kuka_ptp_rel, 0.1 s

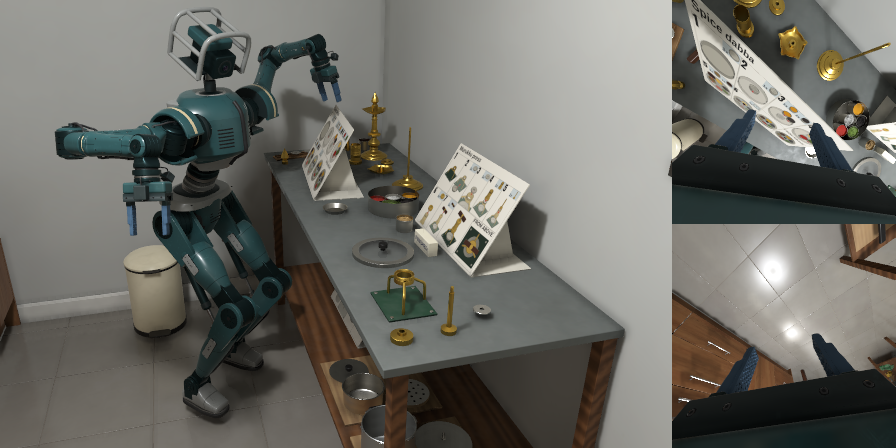R joints 67 111 -59 107 -96 85 -111, 300 -608 1002, 18 -28 -94, 94 34 7, 76. L joints 42 124 -9 124 -62 96 89, 263 422 1140, 21 18 -96, 91 -40 12, 76. Torso joints 341. Base. Camera 1366 -1619 1621, -43 81 -40, 88 47 0

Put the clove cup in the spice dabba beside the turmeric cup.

R: PTP_REL {A1 -0.02, A2 -0.09, A3 0.16, A4 0.11, A5 -0.08, A6 0.19, A7 0.17}
L: PTP_REL {A1 0.05, A2 -0.10, A3 -0.24, A4 -0.10, A5 -0.15, A6 -0.04, A7 -0.14}
SET_base({forward -12.5, left 13.7, turn_left 0.03})
